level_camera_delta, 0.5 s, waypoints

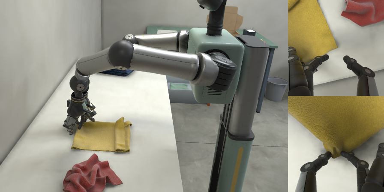R -302 806 1420, -5 100 2, -56 -1 -83, 22, tips 0 -21 145, 23 103 129, 0 19 146, -23 103 129. L -280 709 1176, -12 99 6, -48 -1 -88, 38, tips 0 29 145, 23 -101 131, 0 -27 147, -23 -103 129. Base. Camera 1625, 2 41 91, 100 -5 0

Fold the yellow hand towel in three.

R500503498500500500487t500507500i500500499m500494501r500500500 L504491486502527503501t500500500i500497498m500500500r500500500 B500500500
